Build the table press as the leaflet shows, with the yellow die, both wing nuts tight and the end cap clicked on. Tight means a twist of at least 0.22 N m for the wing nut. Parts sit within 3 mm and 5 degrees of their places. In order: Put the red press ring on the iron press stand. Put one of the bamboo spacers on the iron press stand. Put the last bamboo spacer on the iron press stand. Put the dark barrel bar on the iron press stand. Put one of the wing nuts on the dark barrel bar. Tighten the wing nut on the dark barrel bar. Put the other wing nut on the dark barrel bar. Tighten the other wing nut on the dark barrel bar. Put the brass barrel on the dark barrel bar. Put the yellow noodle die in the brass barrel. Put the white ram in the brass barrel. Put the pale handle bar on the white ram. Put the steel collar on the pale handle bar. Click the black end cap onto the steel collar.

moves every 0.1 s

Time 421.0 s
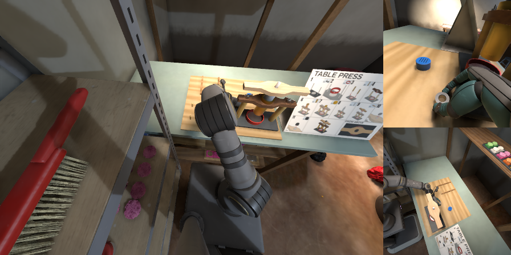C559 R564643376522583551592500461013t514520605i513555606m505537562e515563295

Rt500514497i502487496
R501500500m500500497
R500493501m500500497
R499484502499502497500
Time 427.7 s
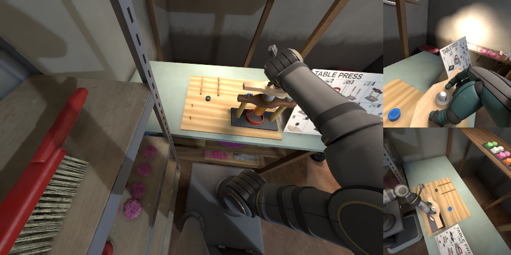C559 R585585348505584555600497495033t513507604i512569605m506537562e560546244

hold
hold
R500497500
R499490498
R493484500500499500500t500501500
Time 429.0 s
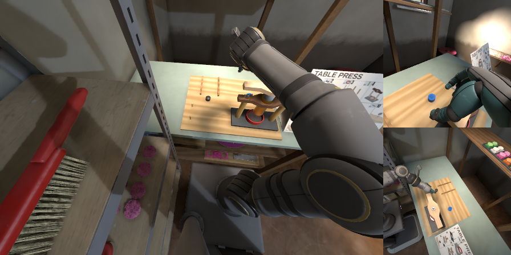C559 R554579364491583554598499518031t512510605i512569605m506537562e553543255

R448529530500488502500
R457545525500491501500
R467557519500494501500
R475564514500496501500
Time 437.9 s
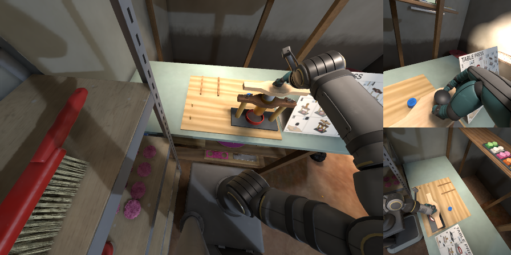C559 R585582349481583552593499536020t513516605i512560606m506538555e565551235

Rt500496500m500499504
Rm500500505
Rm500500504
Rm500500503
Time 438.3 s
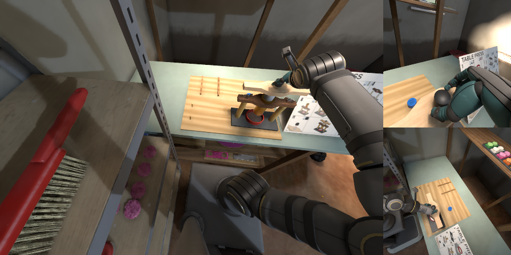C559 R585582349481583552593499536026t513513605i512566606m506537561e565551235

hold
R500496501
R500490501499500499500
R498485501494500497500
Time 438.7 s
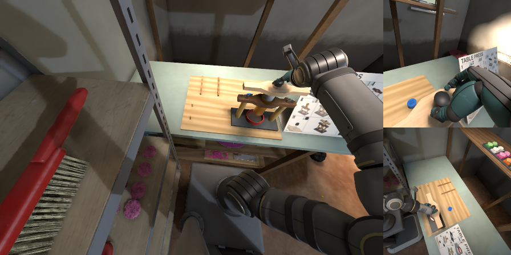C559 R585580349481584551593499536027t513512605i512566606m506537562e565551235

R494486501485500494500
R489489501476500491500
R486492501468501489500
R484494501467501488500
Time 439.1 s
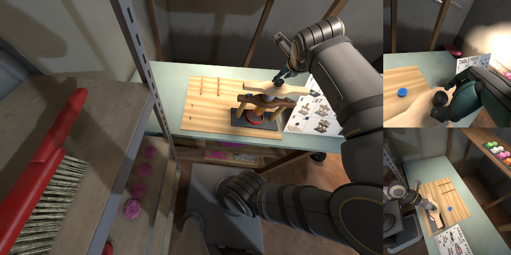C559 R582576348491596526593499536027t513512605i512566606m506537562e560546244

R485496501469500489500
R488500500477500491500
R493505500486500495500
R498509500
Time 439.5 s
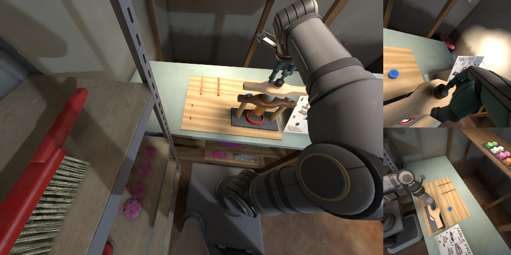C559 R579577347500600501593500536027t513512605i512566606m506537562e552543257

R500510500
R501511500
R501513501
R501514501
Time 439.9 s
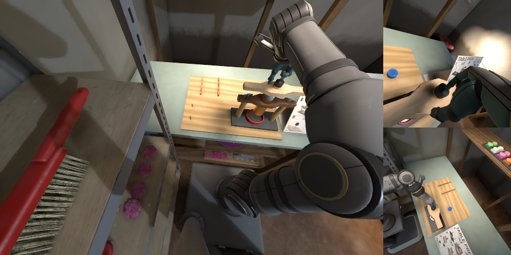C559 R579578347502600502593498536027t513512605i512567605m506537562e552543257

hold
hold
Ri501498501
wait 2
R501507500i501497501
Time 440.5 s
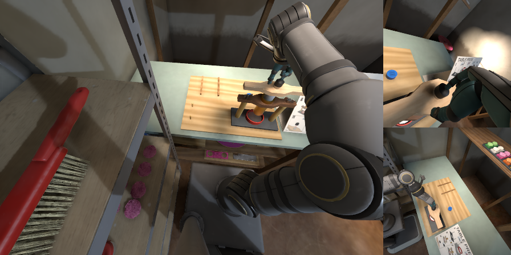C559 R579578348503600502593496536027t513512605i512567605m506537562e552543257

R501502500
R505498502
R509496504
R515497506
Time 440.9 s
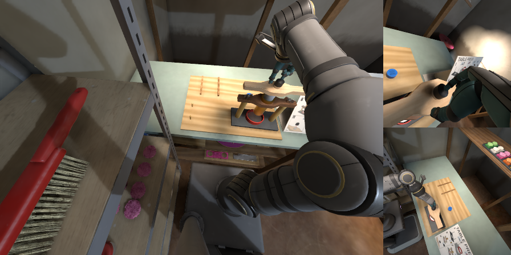C559 R580577347501600501593499536026t513512605i513564606m506537562e551543258

R519499507i500501500
R516505506
R510511504
R505514502
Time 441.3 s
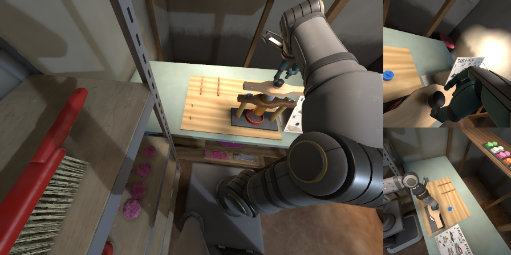C559 R585578349500600500593500536026t513512605i513565606m506537562e549543260

R502514501
R501510501i500501500
hold
hold
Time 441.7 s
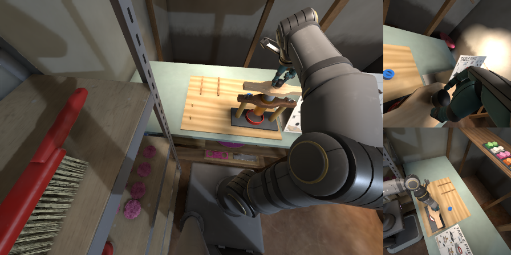C559 R585582349500600500593500536027t513512605i513566606m506537562e549543260

hold
hold
Rt500505500i500494500
hold
Ri500494500
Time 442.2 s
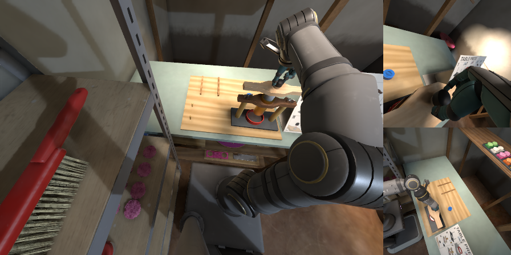C559 R585582349500600500593500536021t513516605i513561606m506537562e549543260

Rt500504500i500493500
Rt499504500i499493500
Rt500504500i500493500
Ri500495499
Rt501509498i502490497m500500499
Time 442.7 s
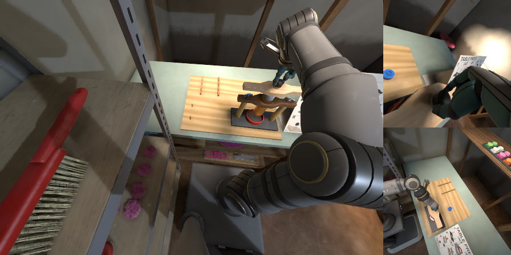C559 R585582349500600500593500536016t513518605i513556606m506537562e549543260

Rt501516496i502484494m500500497
Rt501518495i502483494
R500499500t501518495i502482494m500500497
R500495500m500500497
R501494500t501515496i503485495
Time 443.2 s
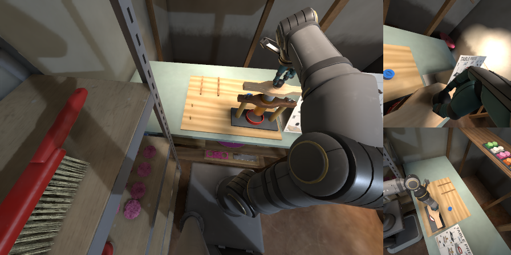C559 R585581349500600500593500536014t513519604i512555605m506537557e549543260

R501494500t500513497i502486496m500500497
Rt501515496i503485495
Rt501517496i503483495m500500498
R500498501i503482494m500500498
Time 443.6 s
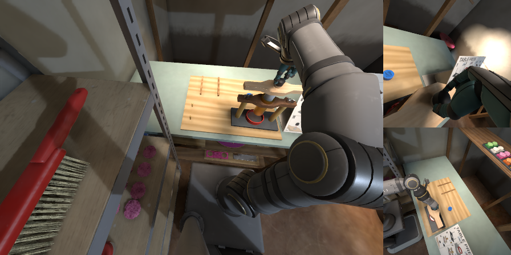C559 R585581349500600500593500536014t513519604i514555606m506537555e549543260

hold
Rm500501498
hold
R501499500500500499500
R500499500499501497500
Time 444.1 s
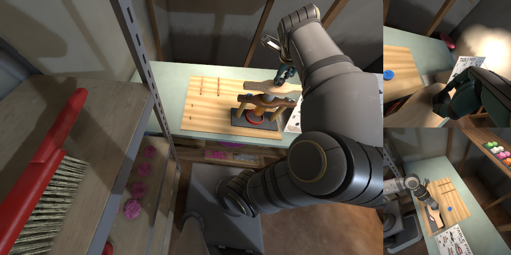C559 R585580349500600500593500536015t513519605i513555606m506538553e549543260

R500499500499502495500
R500500501498503494500
R500501501498503494500
R500504501
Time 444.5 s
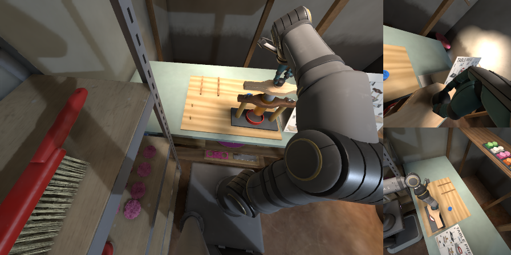C559 R585581349506600498594495533015t513519605i513555606m506538553e548543261

R500505500
R501503500500501499500
hold
hold
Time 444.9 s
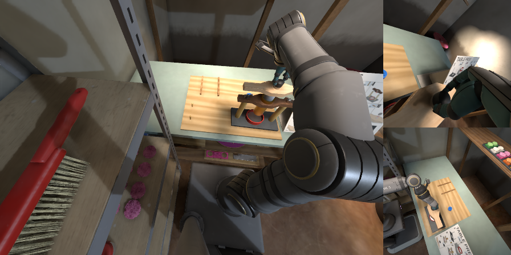C559 R585582349508600498594493532015t513519605i513555606m506538553e548543262

hold
R501501500t501510498i501490497
Rt500501500i500499500
Rt500499500i500501500
Rt500498500i500501500
R500500501t500498500i500502500
Rt500498500i500502500
Rt500493500i500510500m500499503
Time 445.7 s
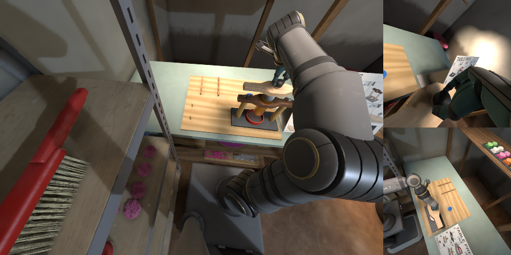C559 R585582349508600498594493532020t512516605i513558606m506538553e548543262

Rt500491500i500512500m500499506
R501500500t500494500i500510499m500499507
Ri500504499m499499506
Rm499500504
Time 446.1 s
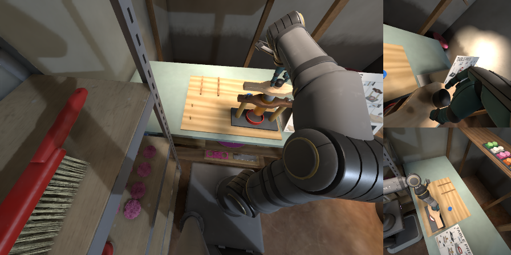C559 R585582349508600498594493532031t512509605i513569605m506536560e548543262

hold
hold
Rm500500501
R500496501
R500489501
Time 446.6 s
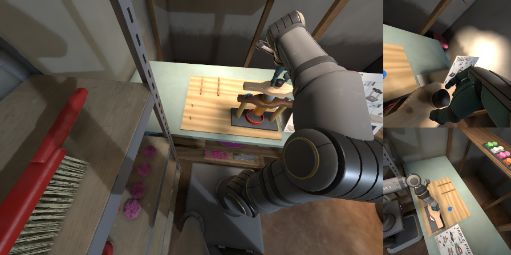C559 R585581349508600498594493532032t512509605i513569605m505536562e548543262

R500482500
R501478500
R501480500
hold
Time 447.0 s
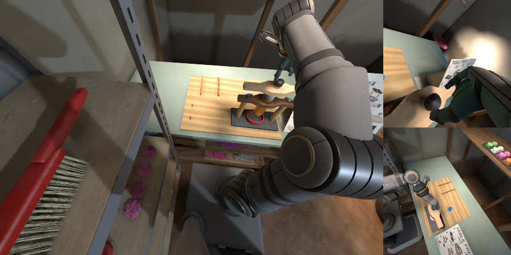C559 R585575349508600498594493532032t512509605i513569605m505536562e547543262

hold
hold
hold
R508497496504502501500t501498500i500503500
R517494490509505502500t501494500i500506500e517501482
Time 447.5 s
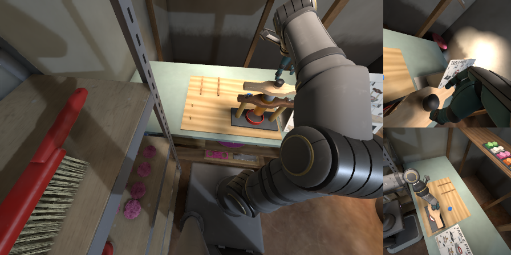C559 R585574349508600499595493532032t512509605i513570605m505536562e547543262

R531489481517510504500t500494500
R541487474523514505500t500496500
R549485468527516506500
R552484466529517507500
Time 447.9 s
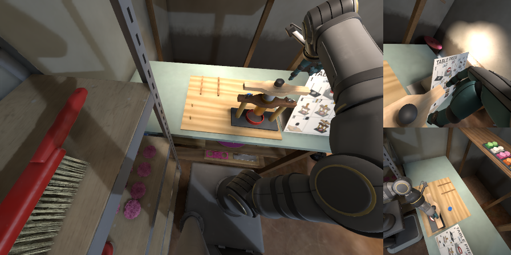C559 R597570342504598521598492516040t513503605i513575605m505536562e557545250

R552483466529518507500
R549484468528517506500e514514460
R540487474523514505500e510512469
R529491481517510503500e506510478
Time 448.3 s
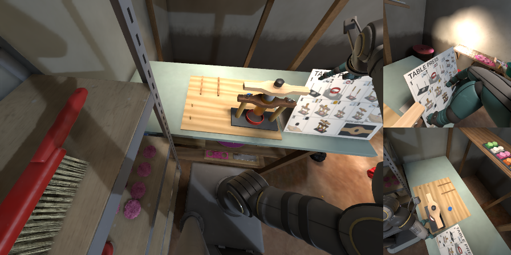C559 R614564332504586551600498495040t513503605i513575605m505536562e562549236

R517495490509506502500e502505489
R507498496504503501500
hold
R501500501
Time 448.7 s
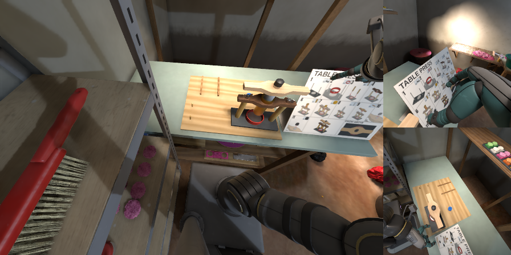C559 R618563329506582557599500490040t513503605i513575605m505536562e563551233

hold
hold
hold
hold
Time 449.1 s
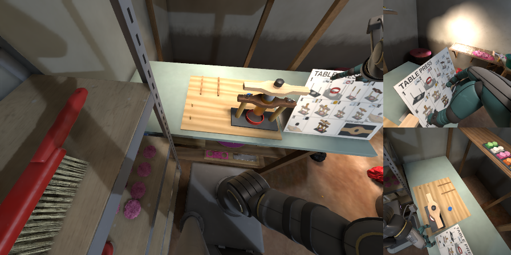C559 R618563330506582557599500490040t513503605i513575605m505536562e563550233

hold
hold
hold
hold
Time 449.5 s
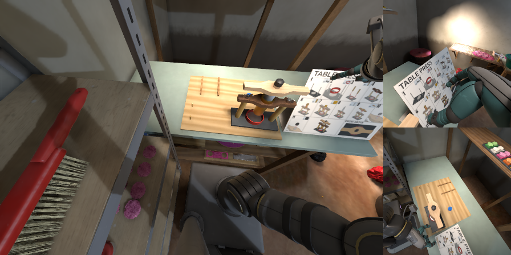C559 R618563330506582557599500490040t513503605i513575605m505536562e563550233

done
